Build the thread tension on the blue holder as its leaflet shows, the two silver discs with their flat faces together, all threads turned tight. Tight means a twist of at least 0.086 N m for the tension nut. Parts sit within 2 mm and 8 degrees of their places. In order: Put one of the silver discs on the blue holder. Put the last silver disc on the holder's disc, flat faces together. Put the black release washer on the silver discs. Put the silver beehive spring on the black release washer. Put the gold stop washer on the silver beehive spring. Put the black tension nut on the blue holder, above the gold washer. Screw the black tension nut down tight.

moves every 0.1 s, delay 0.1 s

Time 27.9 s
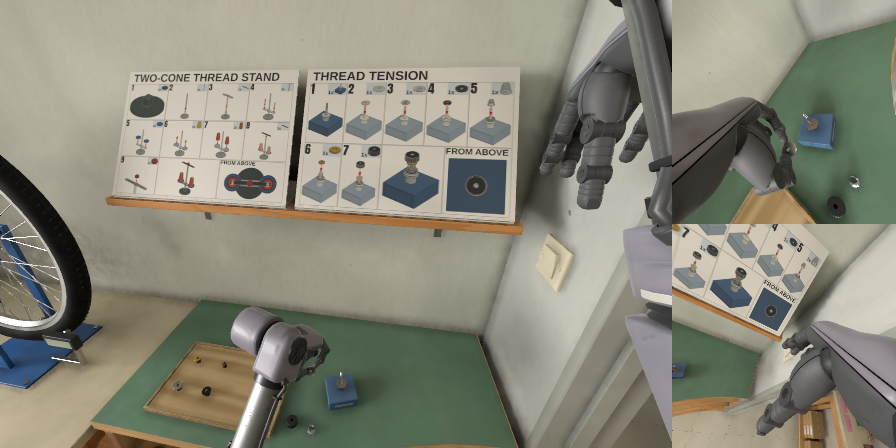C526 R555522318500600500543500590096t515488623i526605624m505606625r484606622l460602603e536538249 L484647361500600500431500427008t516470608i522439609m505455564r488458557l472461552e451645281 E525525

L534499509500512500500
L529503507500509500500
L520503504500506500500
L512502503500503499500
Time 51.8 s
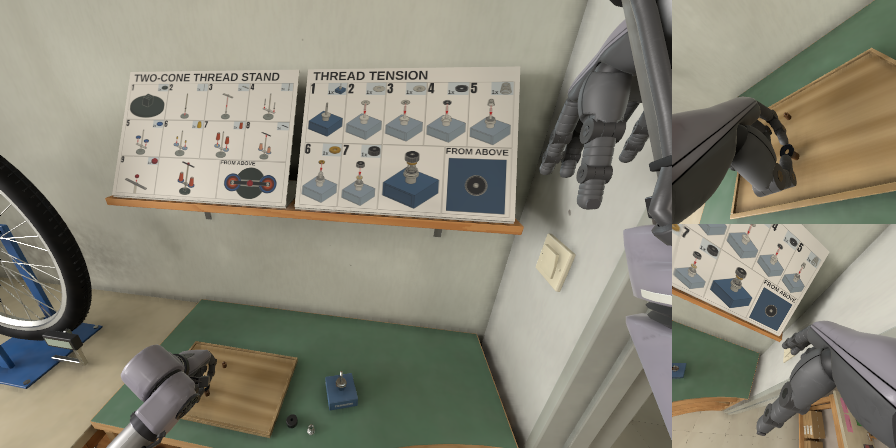C526 R555522318500600500543500590096t515488623i526605624m505606625r484606622l460602603e536538249 L415663362500600500503500400007t516471608i522442610m505456567r488459560l473461554e386642266 E525525

L542483501500514500500r500500501
L550487501500517500500
L554489501500519500500
L555489501500519500500
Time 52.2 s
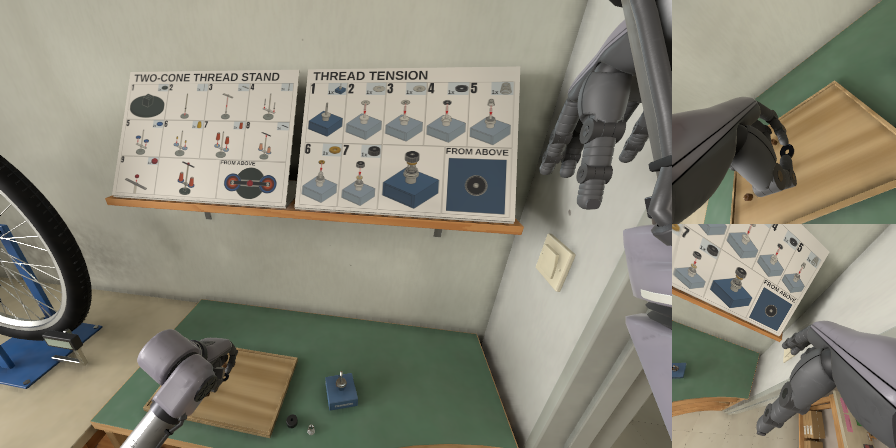C526 R555522318500600500543500590096t515488623i526605624m505606625r484606622l460602603e536538249 L433656362500600500481500402008t516472608i522442610m505456568r489459561l473461554e405649273 E525525

L555490501500519500500
L555490501500519500500
L554489501500519500500
L554489501500519500500
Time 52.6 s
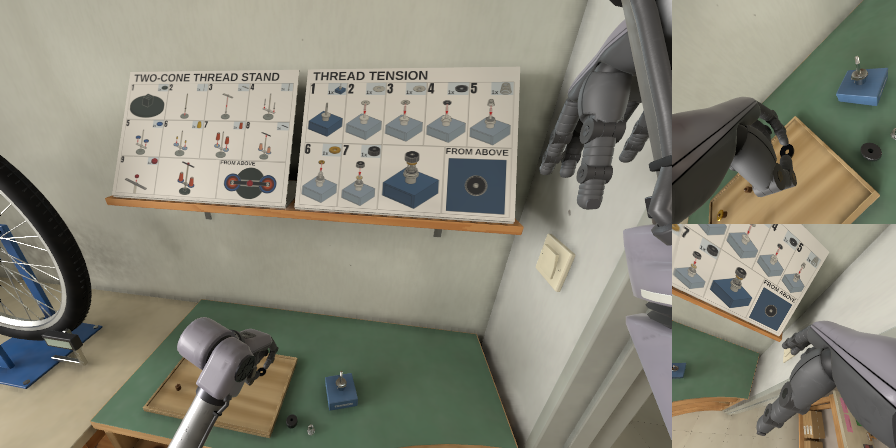C526 R555522318500600500543500590096t515488623i526605624m505606625r484606622l460602603e536538249 L457651363500600500455500411008t516472608i522442610m505456568r489459561l473461554e428650279 E525525

L554489501500518500500
L555490501500518500500
L552493501500517500500
L549497501500515500500
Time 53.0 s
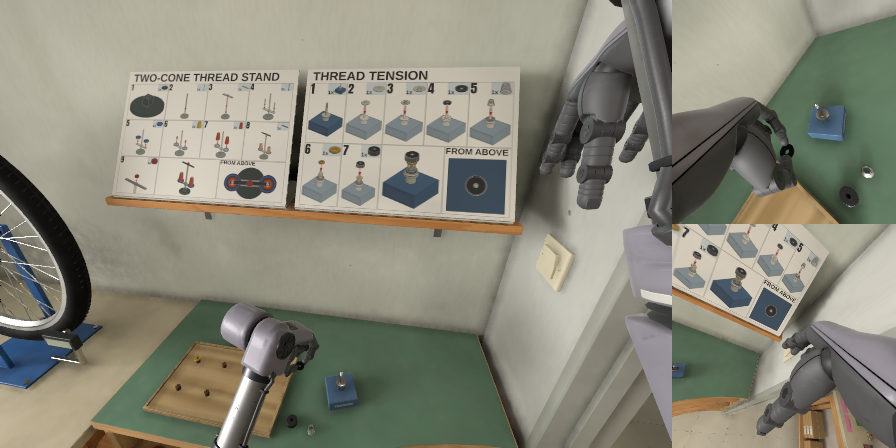C526 R555522318500600500543500590096t515488623i526605624m505606625r484606622l460602603e536538249 L480647363500600500433500426008t516472608i522442610m505456568r489459561l473461554e449644283 E525525

L543501501500512500500
L533503501500508499500
L522503500500505499500
L513502500500503500500
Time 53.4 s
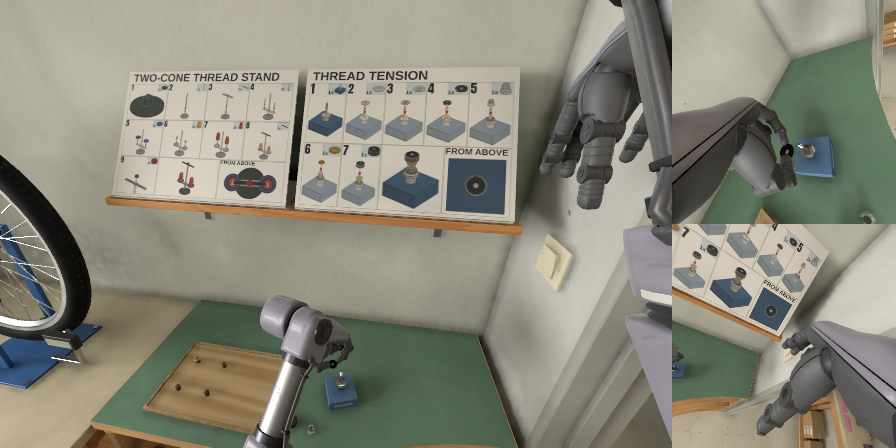C526 R555522318500600500543500590096t515488623i526605624m505606625r484606622l460602603e536538249 L496648364500600500422500438008t516472608i522442610m505456568r489459561l473461554e460640284 E525525

L506501500
hold
hold
hold
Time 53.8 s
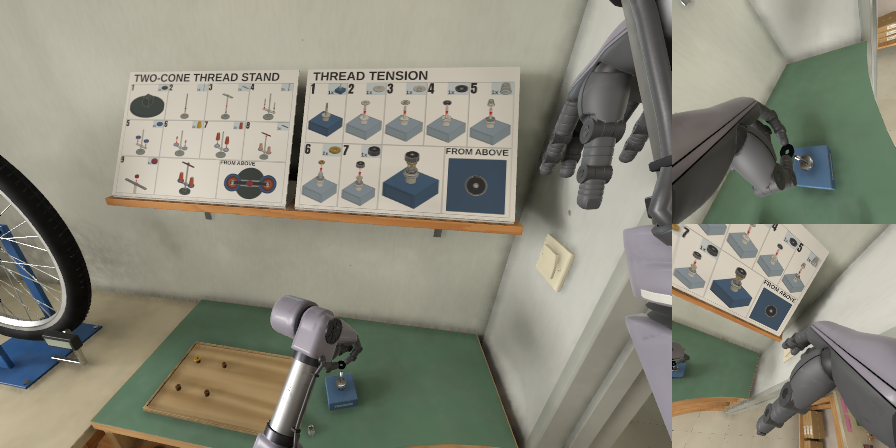C526 R555522318500600500543500590096t515488623i526605624m505606625r484606622l460602603e536538249 L499648364500600500421500439008t516472608i522442610m505456568r489459561l473461554e461639284 E525525

hold
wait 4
L500506501
L500511501
L500512500
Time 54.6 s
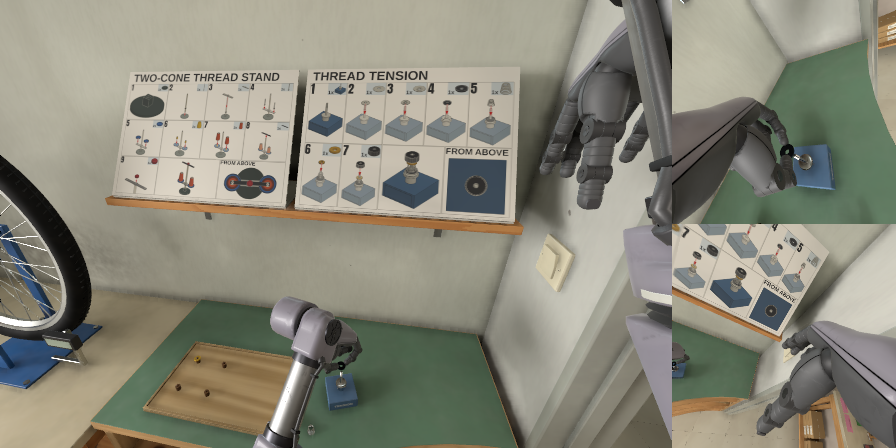C526 R555522318500600500543500590096t515488623i526605624m505606625r484606622l460602603e536538249 L499650364500600500421500439008t516472608i522442610m505456568r489459561l473461554e460640283 E525525

L500510500
L500509500
L500508500
L500510500
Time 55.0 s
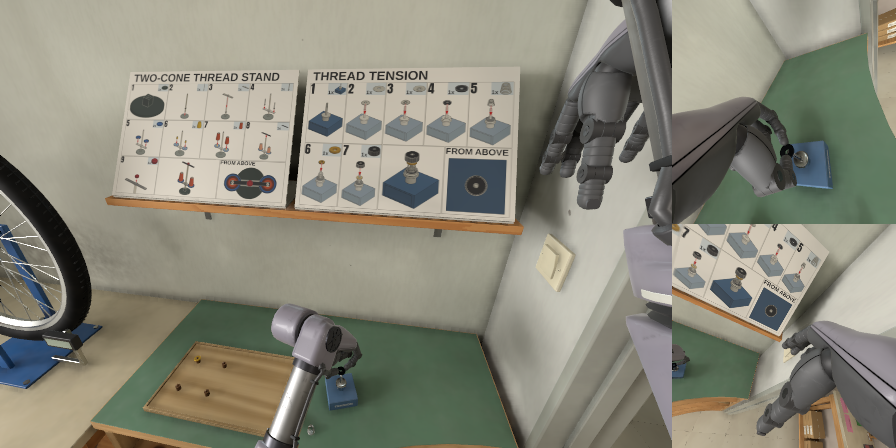C526 R555522318500600500543500590096t515488623i526605624m505606625r484606622l460602603e536538249 L499654364500600500421500439008t516472608i522442610m505456568r489459561l473461554e460641282 E525525

L500512500
L500514500
L500514500
L500513500
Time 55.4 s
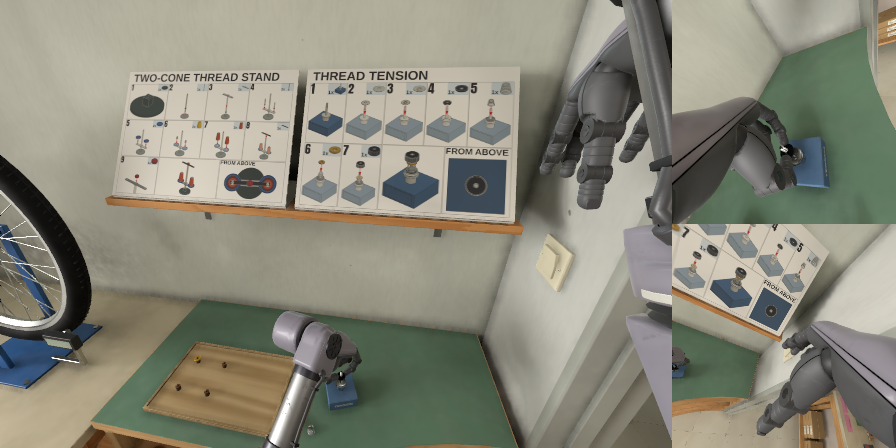C526 R555522318500600500543500590096t515488623i526605624m505606625r484606622l460602603e536538249 L499660364500600500421500439008t516472608i522442610m505456568r489459561l473461554e459643280 E525525

L500510500
hold
hold
L500500500
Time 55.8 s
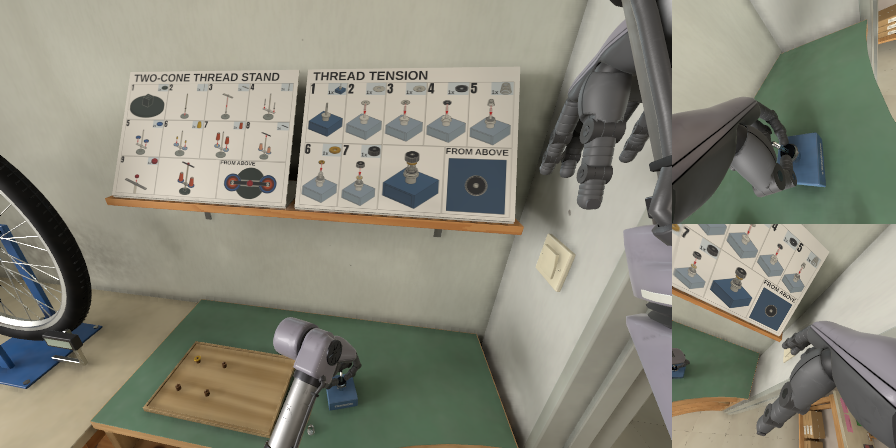C526 R555522318500600500543500590096t515488623i526605624m505606625r484606622l460602603e536538249 L499662364500600500421500439008t516472608i522442610m505456568r489459561l473461554e459644280 E525525

hold
Lt500498499i500503498
Lt500499500i500501500
Lt500501500i500499500
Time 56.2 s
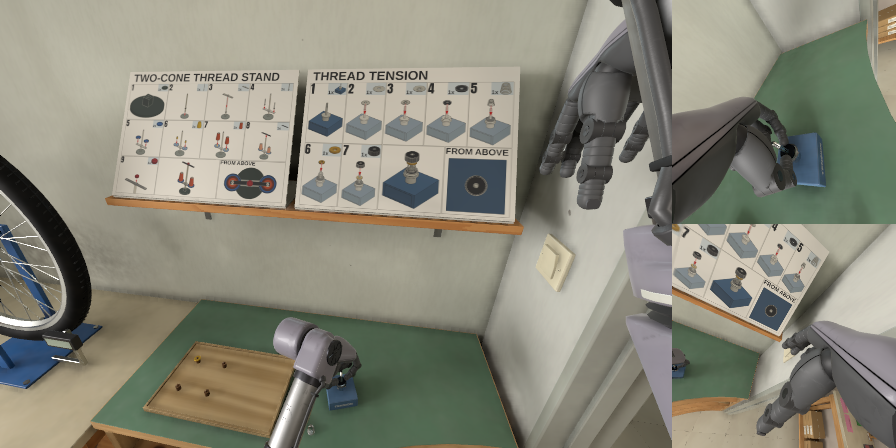C526 R555522318500600500543500590096t515488623i526605624m505606625r484606622l460602603e536538249 L499662364500600500421500439008t516472608i522442610m505456568r489459561l473461554e459644279 E525525

hold
Lt500502500i500498500
Lt500503500i501494500m500500502r500500502l500501502
Lt500506500i501491500m500500504r500501504l500501503
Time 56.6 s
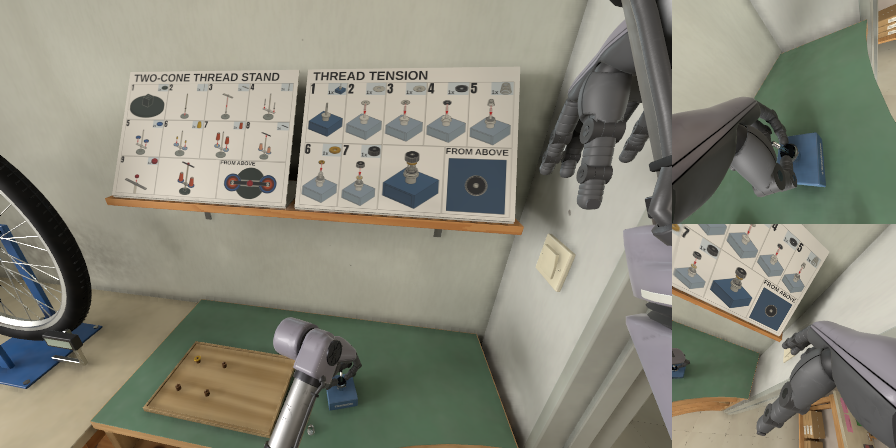C526 R555522318500600500543500590096t515488623i526605624m505606625r484606622l460602603e536538249 L499662364500600500421500439011t516474608i522440610m505456569r489459561l473462555e459644279 E525525

Lt500508501i501489500m500500504l500501504
Lt500508500i501490500m500500504r500501503l500500503
Lt500504500l500500502
Lr500500501
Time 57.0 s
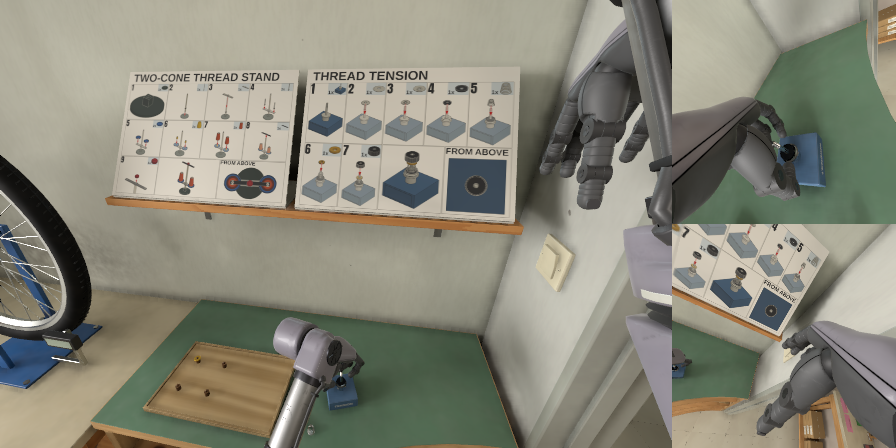C526 R555522318500600500543500590096t515488623i526605624m505606625r484606622l460602603e536538249 L499662364500600500421500439025t516482609i523428610m505456574r489460565l473462559e459644279 E525525

Lt500499500l500500501
hold
Lt500499500
L500498500
L500489500
L500478500
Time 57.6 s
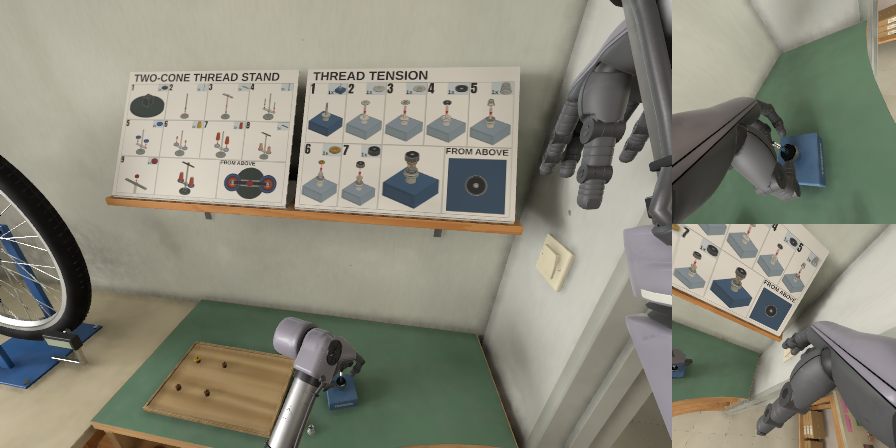C526 R555522318500600500543500590096t515488623i526605624m505606625r484606622l460602603e536538249 L499661364500600500421500439025t516481609i523427610m505456574r489460566l473462560e459644280 E525525

L500468500
L500464500
L500469500
L500481500
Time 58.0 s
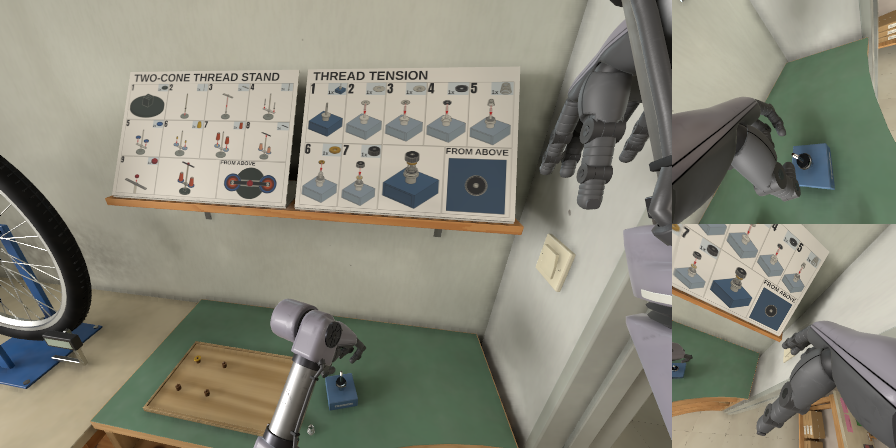C526 R555522319500600500543500590096t515488623i526605624m505606625r484606622l460602603e536538249 L499647364500600500421500439025t516481609i523427610m505456574r489460566l473462560e461639284 E525525

L500491500
hold
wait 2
Lt500500501i500499502m500500501
Lt500504507i500492509m500499511
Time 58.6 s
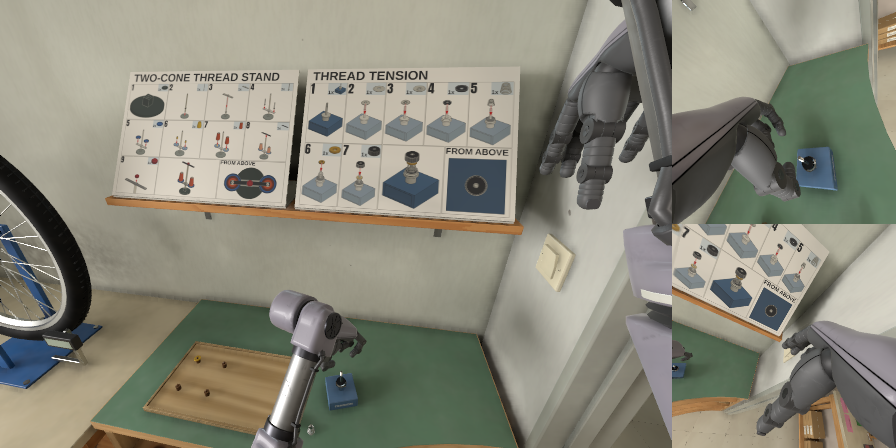C526 R555522318500600500543500590096t515488623i526605624m505606625r484606622l460602603e536538249 L498645364500600500421500439025t516481609i523426610m505456574r489460566l473462560e461638285 E525525

Lt499515514i501480515m500487534
Lt499526513i502475512m500457547
Lt500525507i502480505m500442538
Lm500456518
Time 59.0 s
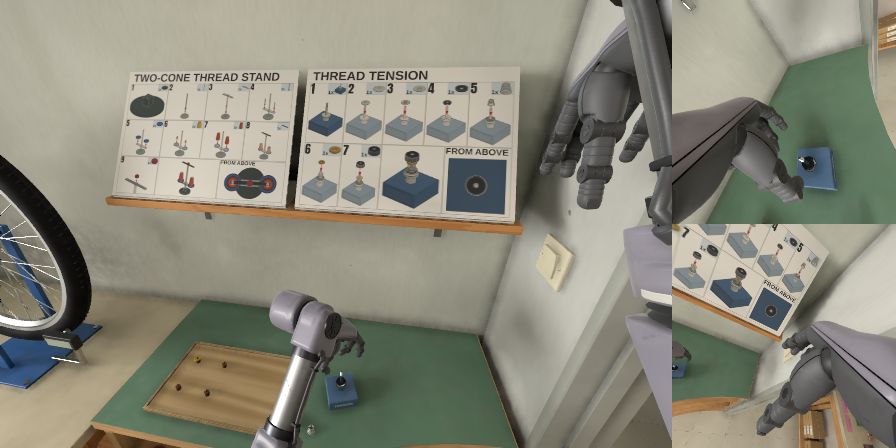C526 R555522318500600500543500590096t515488623i526605624m505606625r484606622l460602603e536538249 L498645364500600500421500439079t515504624i525400625m505421623r489460566l473462560e461638285 E525525

Lt501507500i500496500m500476502
Lt500503500i500497499m500489499
Lt500502500
Lm500496500
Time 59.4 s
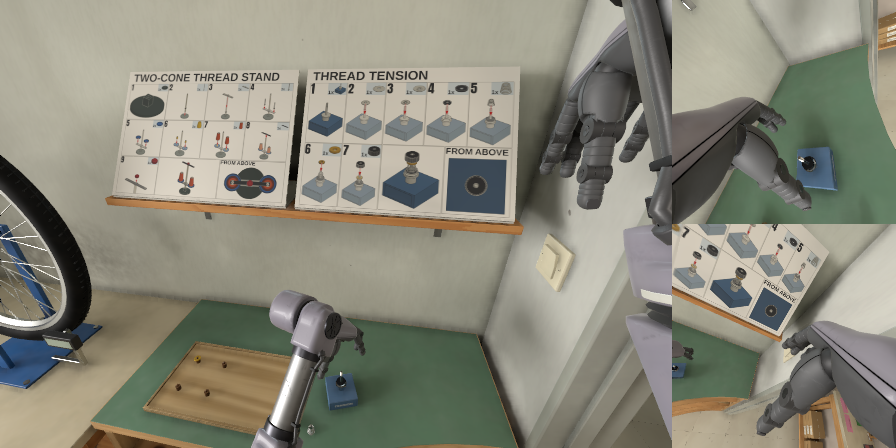C526 R555522318500600500543500590096t515488623i526605624m505606625r484606622l460602603e536538249 L498645364500600500421500439096t515512623i526395624m505395625r489460566l473462560e461638285 E525525

Li500499500
L498500498t500497501i499507501m500505500
L495501494t500494501i499512501m500509500
L492503489t500490501i499514501m500512500
L489505484t500489500i499511500m500511500
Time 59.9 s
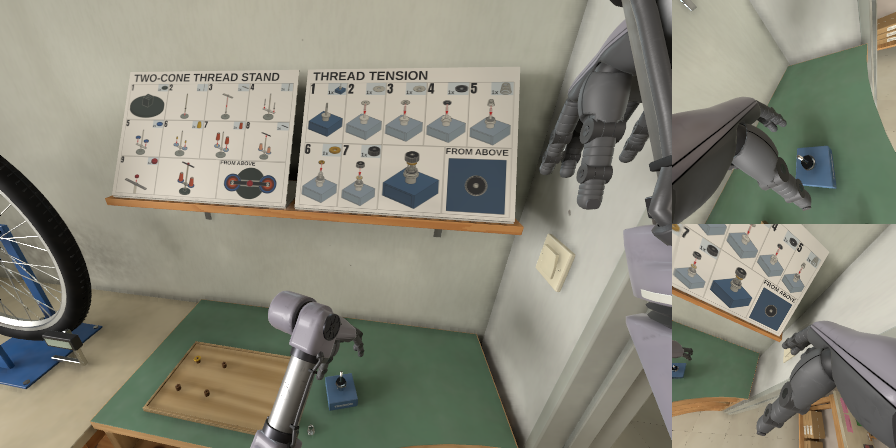C526 R555522318500600500543500590096t515488623i526605624m505606625r484606622l460602603e536538249 L497645362500600500421500439091t515508624i525404625m505400625r489460566l473462560e460640283 E525525

L485505481t500489500i499510500m500511500
L482506478t500489500i499511500m500511500
L481506476t500489500i499511500m500511500
L481507475t500489500i499511500m500511500
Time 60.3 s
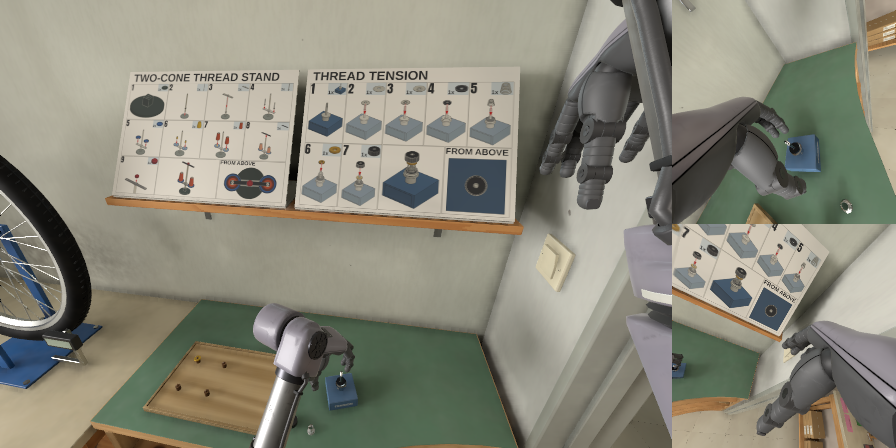C526 R555522318500600500543500590096t515488623i526605624m505606625r484606622l460602603e536538249 L491647354500600500421500439064t515494624i524417625m505414625r489460566l473462560e454648278 E525525

L482509476t500489500i499511500m500511500
L484513480t500489500i500505500m500511500
L488518485t500490500i500505500m500505500
L493522491t500497500m500505500
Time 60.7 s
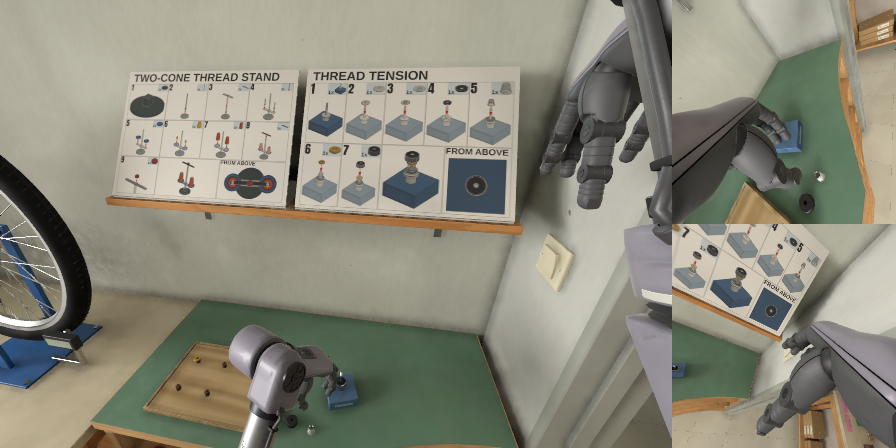C526 R555522318500600500543500590096t515488623i526605624m505606625r484606622l460602603e536538249 L484652344500600500421500439038t515481624i523428625m505427625r489460566l473462560e447655270 E525525

L496522496t500497500
L498519498t500499500m500501500
L499517498t500494499i500503499m500502499r500500498l500500498
L499513498t500498500i500499500m500501500r500500501l500501500
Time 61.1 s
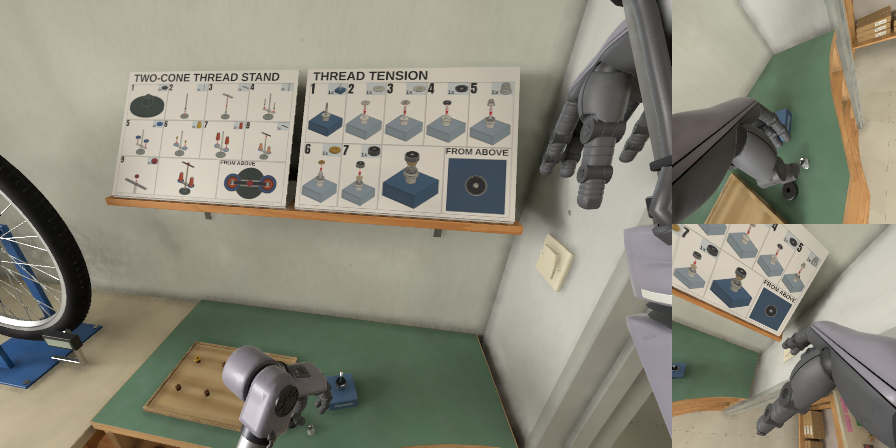C526 R555522318500600500543500590096t515488623i526605624m505606625r484606622l460602603e536538249 L482660342500600500421500439032t515477624i522431625m505430625r489460566l473462560e444658266 E525525

L499510499t500498500i500501500r500500501l500501500
L499507500t500501501i500498501m500500501l500500501
L500504500
Li500499500
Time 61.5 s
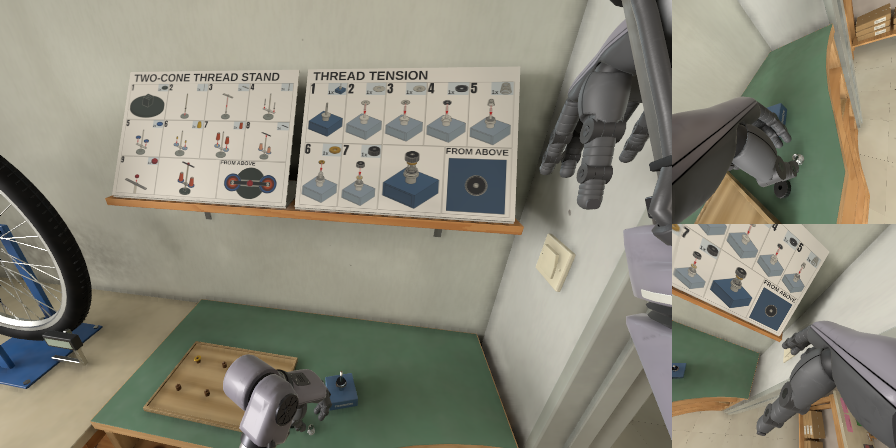C526 R555522318500600500543500590096t515488623i526605624m505606625r484606622l460602603e536538249 L482664342500600500421500439029t515475625i522431626m505431625r489460566l473463559e443659264 E525525

hold
hold
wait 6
L500508499
L500515499
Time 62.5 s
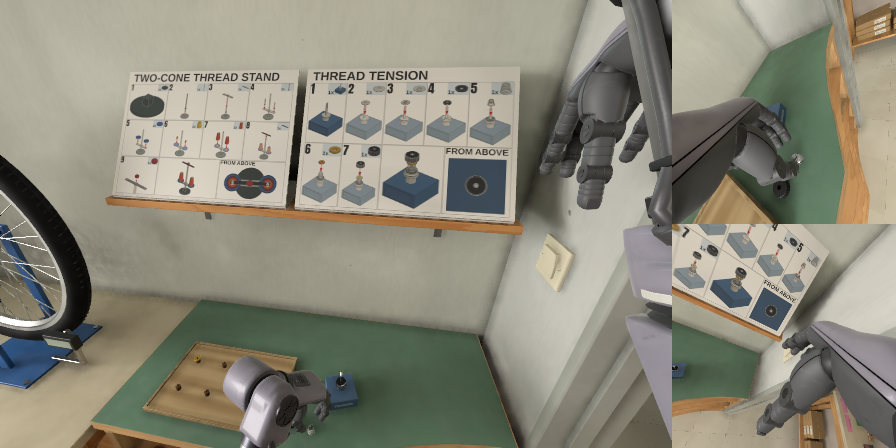C526 R555522319500600500543500590096t515488623i526605624m505606625r484606622l460602603e536538249 L482666342500600500421500439030t515476625i522430625m505431626r489460566l473463559e443660263 E525525

L499515499
L499511499
hold
hold
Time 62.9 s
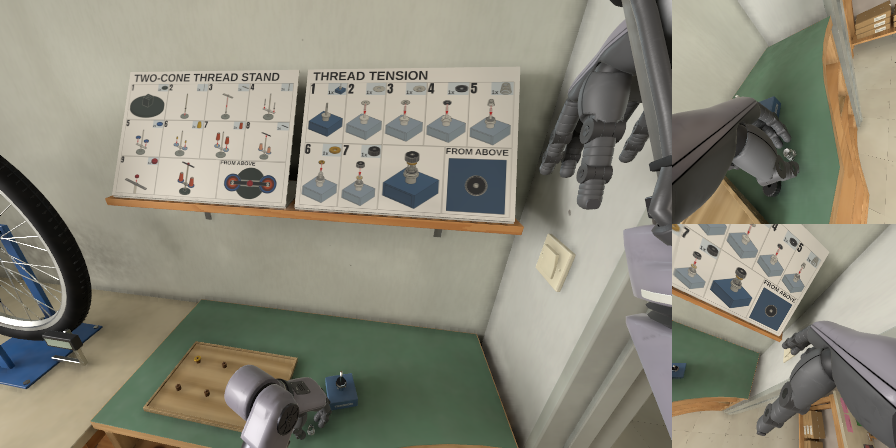C526 R555522318500600500543500590096t515488623i526605624m505606625r484606622l460602603e536538249 L481671341500600500421500439030t515476625i522430625m505431626r489460566l473462559e442661261 E525525

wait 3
Lt500495500i500504500m500504500
Lt500493500i500505500m500505500
Li499505500m500506500
Lt500494500i499506500m500506500
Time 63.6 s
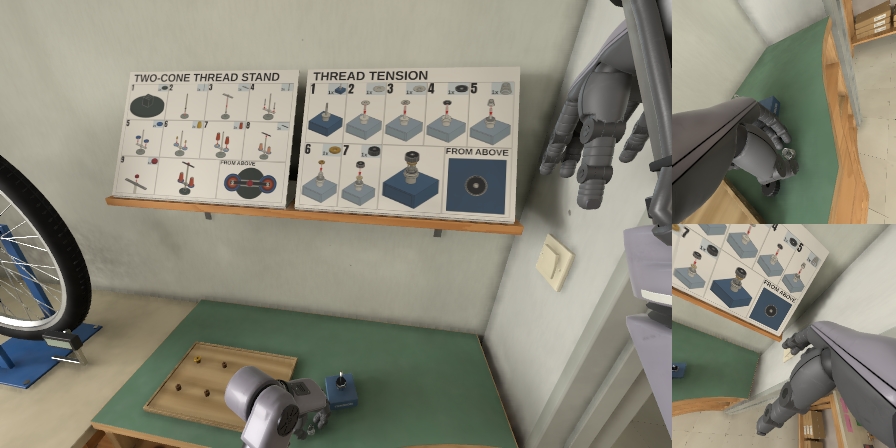C526 R555522318500600500543500590096t515488623i526605624m505606625r484606622l460602603e536538249 L482670341500600500421500439021t515471625i522434625m505435626r489460566l473462559e442661261 E525525

Lt500494500i499505500m500506500
Lt500494500i499506500m500506500
Lt500494500i499506500m500506500
Li499506500m500506500
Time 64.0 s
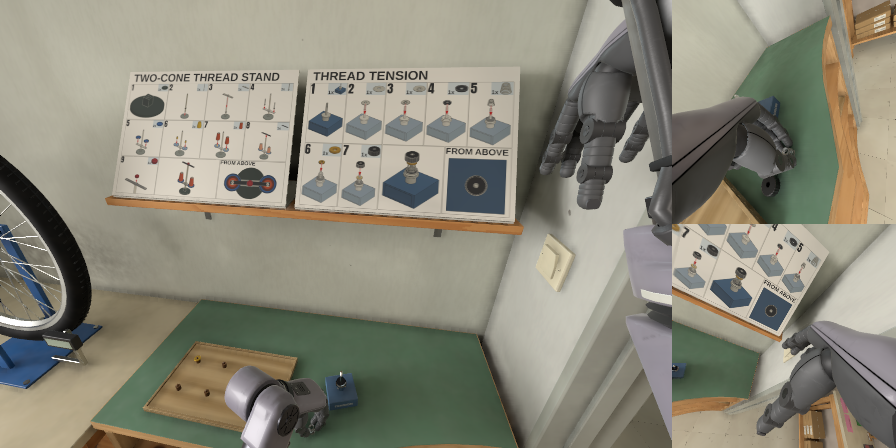C526 R555522318500600500543500590096t515488623i526605624m505606625r484606622l460602603e536538249 L482670341500600500421500439009t515465625i522440626m505442626r489460566l473462559e442661261 E525525

L500501500t500496499i500502499m500502499
L500501500t500493497i500502499m500502498r500500498l500500498
Lr500500497
Ll500500497
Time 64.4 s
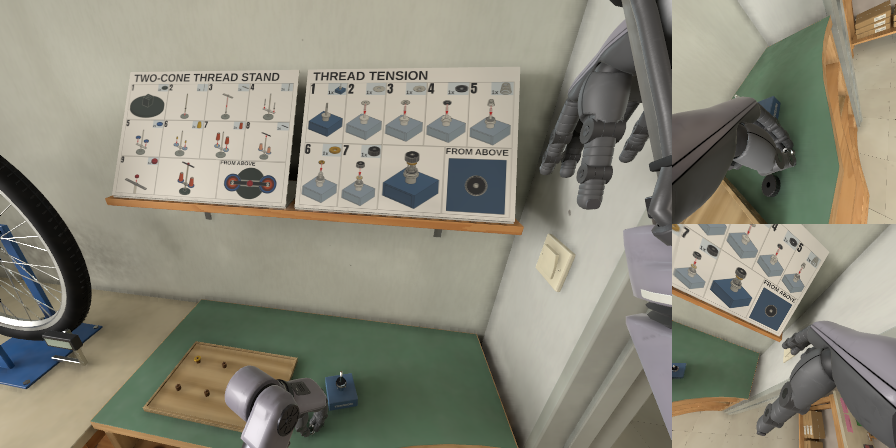C526 R555522318500600500543500590096t515488623i526605624m505606625r484606622l460602603e536538249 L482670341500600500421500439007t515464625i521442626m505442626r489460565l473462559e442661261 E525525

Li500502499r500500497
hold
Lt501495499r500499498l500499499
hold
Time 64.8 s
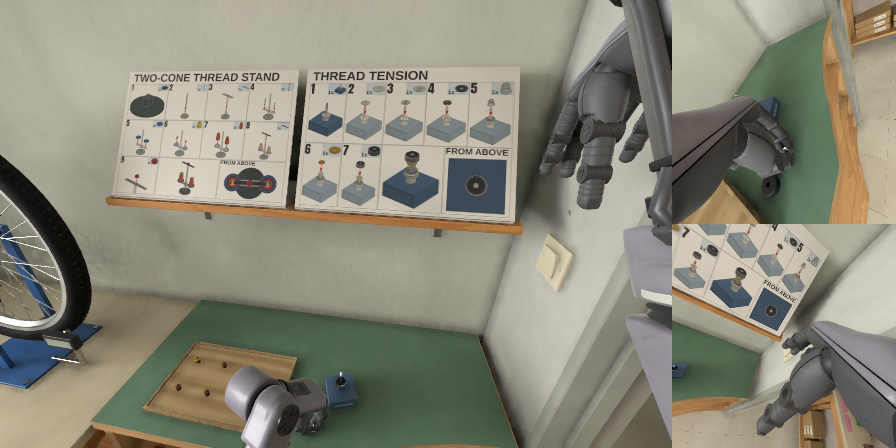C526 R555522318500600500543500590096t515488623i526605624m505606625r484606622l460602603e536538249 L482670341500600500421500439007t515464624i521442625m505442626r489460562l473462556e442661261 E525525

hold
L500499500
L500498500
L500497500
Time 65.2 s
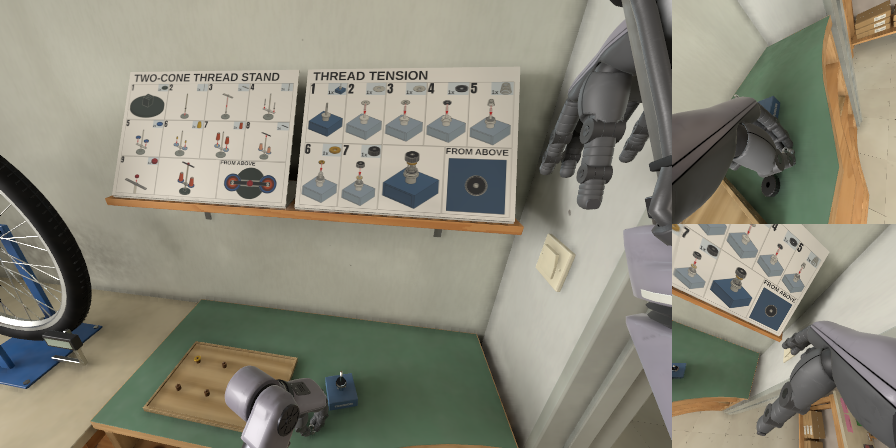C526 R555522318500600500543500590096t515488623i526605624m505606625r484606622l460602603e536538249 L482670341500600500421500439007t515464625i521442625m505442626r489459561l473462556e442661261 E525525

L500497500
L500492500
L500484500
L502476503
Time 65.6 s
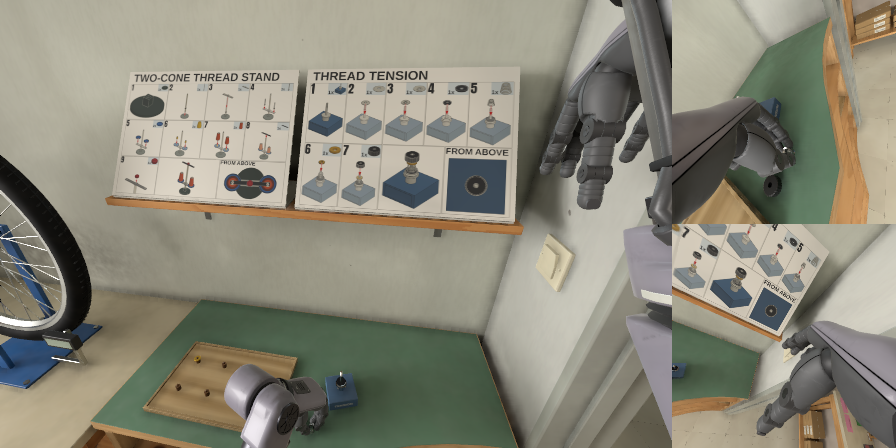C526 R555522318500600500543500590096t515488623i526605624m505606625r484606622l460602603e536538249 L482668341500600500421500439007t515464625i521442625m505442626r489459561l473462556e443660263 E525525

L506472508
L514470517
L521470526
L525471530
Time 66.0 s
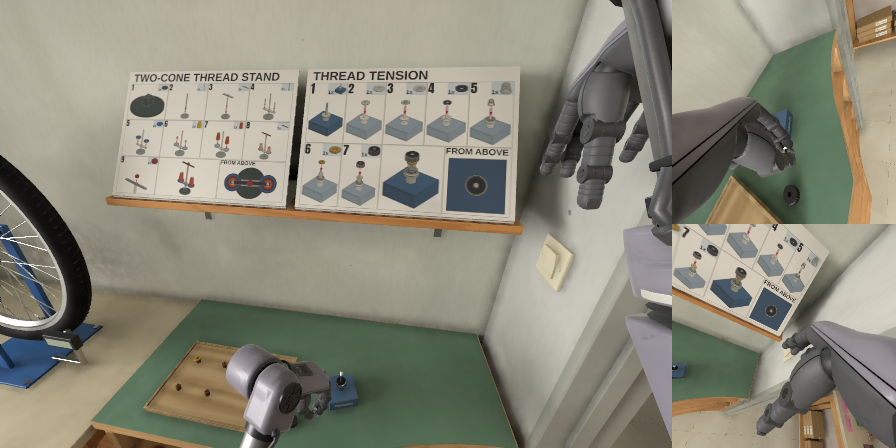C526 R555522318500600500543500590096t515488623i526605624m505606625r484606622l460602603e536538249 L485656346500600500421500439007t515464625i521442625m505442626r489459561l473462556e450653273 E525525

L524474529
L521477525
L518481521501500499500
L513486516
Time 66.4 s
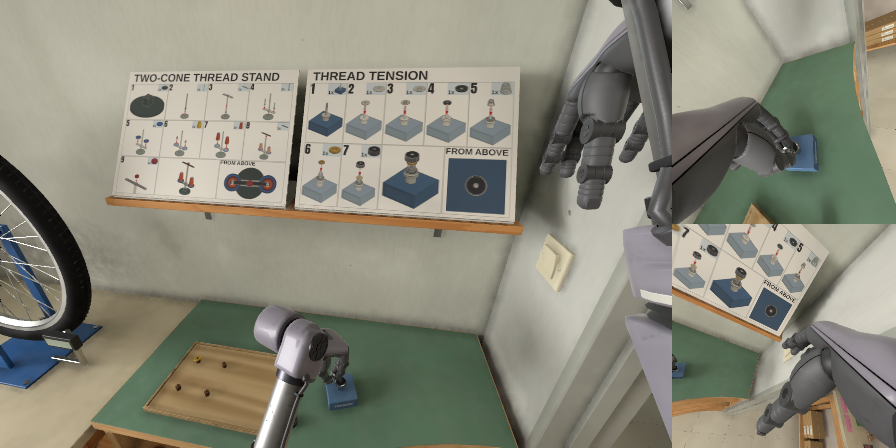C526 R555522318500600500543500590096t515488623i526605624m505606625r484606622l460602603e536538249 L495645358500600499421500439007t515464625i521442625m505442626r489459561l473462556e459641282 E525525

L508492510
L505495505
hold
hold
